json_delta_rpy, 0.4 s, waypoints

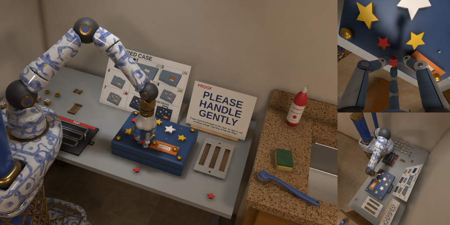R 210 -439 110, -7 1 -100, 1 -100 -1, 19, tips 0 -18 146, 15 8 147, -16 9 147. Base. Camera -899 -744 1215, 76 15 -63, 26 -96 9

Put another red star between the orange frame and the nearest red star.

{"arm": {"position": {"x": 0.4, "y": 0.6, "z": -8.3}, "rotation": {"roll": 0.4, "pitch": -1.0, "yaw": 0.0}, "grip": 0.03, "thumb": {"thumb_x": 0.0, "thumb_y": 3.3, "thumb_z": -1.3}, "index": {"index_x": -4.5, "index_y": -3.5, "index_z": -2.5}, "middle": {"middle_x": 4.5, "middle_y": -2.9, "middle_z": -1.3}}, "base": {"forward": 0.1, "left": -0.2, "turn_left": 0.0}}
